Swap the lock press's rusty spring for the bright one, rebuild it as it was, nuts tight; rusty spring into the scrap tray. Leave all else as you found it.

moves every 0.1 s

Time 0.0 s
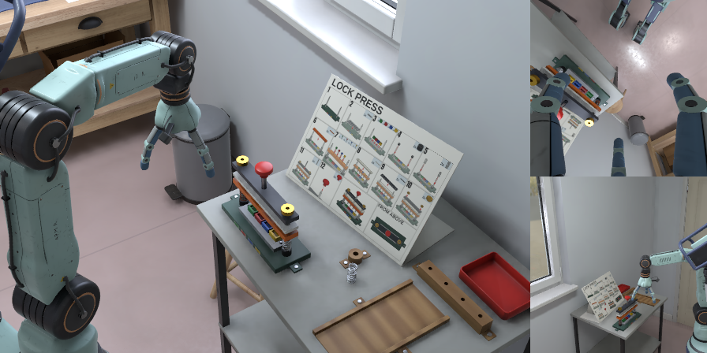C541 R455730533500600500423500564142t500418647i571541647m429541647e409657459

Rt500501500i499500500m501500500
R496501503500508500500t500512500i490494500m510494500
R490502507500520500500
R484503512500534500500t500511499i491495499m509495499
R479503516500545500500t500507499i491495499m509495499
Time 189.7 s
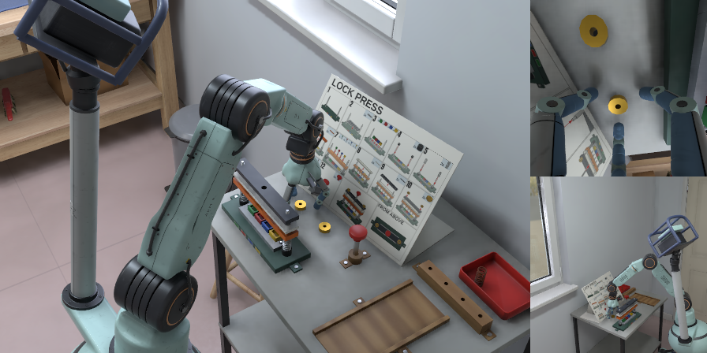C541 R521795564500600499401500517067t500459646i536520647m464521646e487679504

Rt500504500i496498500m504497500
R500500500t500504500i496498500m504497500
Rt500504500i496498500m504497500
Rt500504500i496498500m504498500
Rt500504500i496497500m504498500
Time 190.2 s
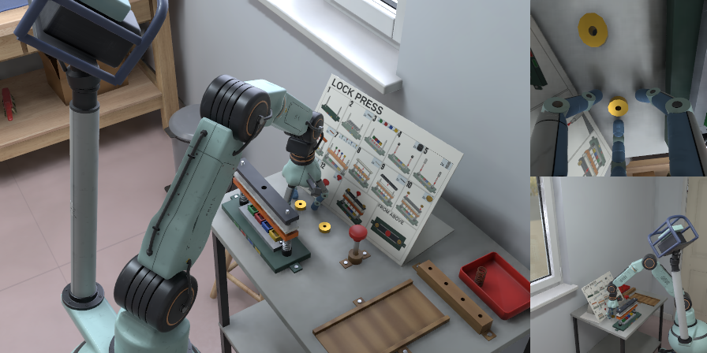C541 R521796564500600500401500517054t500466646i530518647m469517646e487679505

Rt500504500i496497500m504498500
Rt500504500i496497500m504498500
Rt500504500i495498500m504498500
Rt500504500i495498500m504498500
Rt500504500i495498500m504498500
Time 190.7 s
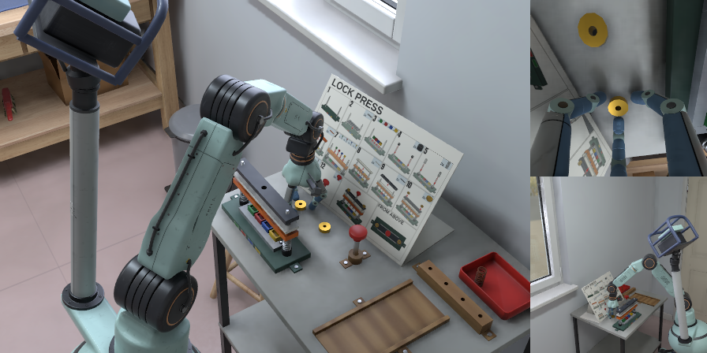C541 R521796564500600500401500517041t500472646i524514647m475515646e487679505

Rt500504500i496497500m504498500
Rt500504500i496497500m504498500
Rt500504500i496497500m504498500
Rt500504500i495498500m504498500
Rt500504500i495498500m504498500
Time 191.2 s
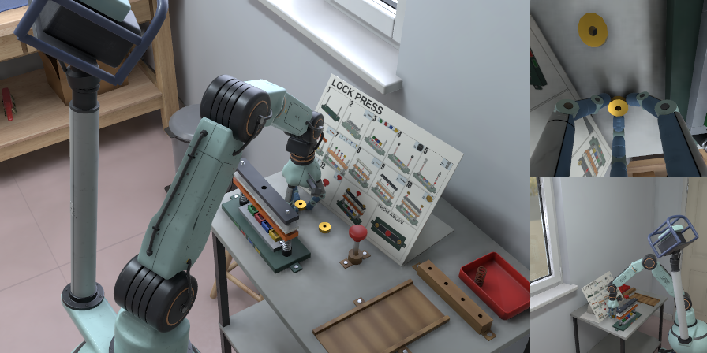C541 R521796564500600500401500517028t500478646i518510647m480512646e487679505

Rt500504500i495497500m504497500
Rt500501499i497498498m502499499
Rt500505498i492495496m507496497
Rt500509496i487493493m512493494
R500499500t500511496i486492493m514492493
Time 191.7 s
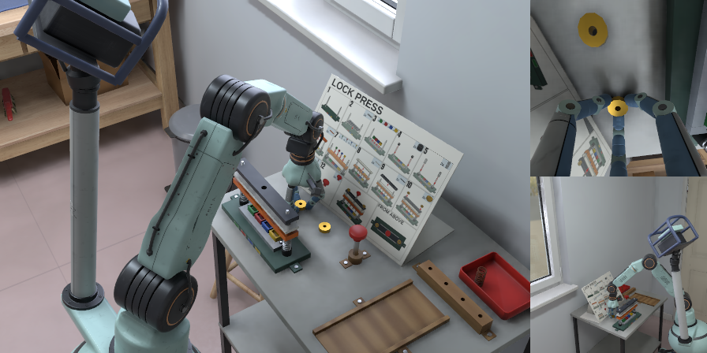C541 R521796564500600500401500517024t500480646i516509646m482510646e487679505

R500494500t500508496i489494494m511494494
R499487500501499500500t500506497i491495495m509495495
R492475500501490500500m509495496
R484464500500479500500i491496496
R477459500499473500500
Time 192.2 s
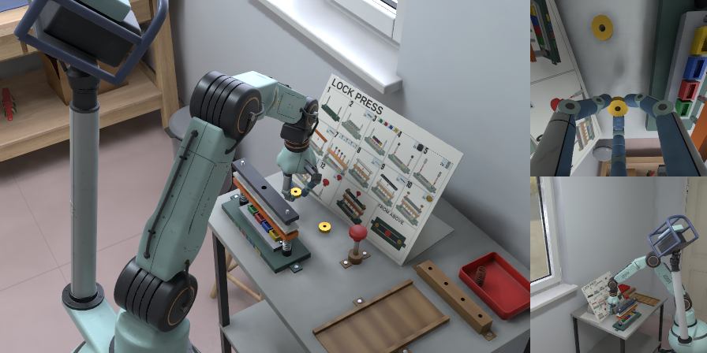C541 R517783564500600500400500496024t500480646i516509646m482510646e483674500

R472458500500472500500t500508497i490495495m510494495
R470458500500471500500t500509496i488494494m512493494
R470459500500471500500t500510496i487493493m513492493
R470458501499471501500
R470460500499472501500
